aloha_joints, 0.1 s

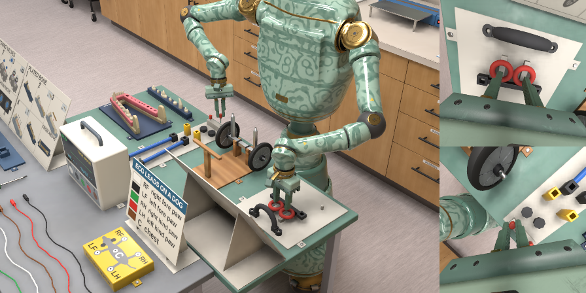R joints 47 73 -93 139 55 -68 42, 246 -238 94, 15 21 -97, 81 -59 0, 13. L joints 45 40 -59 85 85 -99 61, 466 274 51, 0 0 -100, -12 -99 0, 42. Torso joints 410. Base. Camera 1557 1097 1202, -58 -59 -56, -71 71 -2
[0.793, 0.702, -1.035, 1.480, 1.491, -1.729, 1.059, 0.39, 0.824, 1.279, -1.625, 2.432, 0.965, -1.181, 0.728, 0.11, 0.410, 0.000, 0.000, 0.000]

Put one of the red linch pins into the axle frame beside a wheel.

[0.793, 0.703, -1.035, 1.480, 1.492, -1.729, 1.058, 0.39, 0.987, 1.167, -1.589, 2.393, 1.271, -1.289, 0.421, 0.00, 0.410, 0.000, 0.000, 0.000]
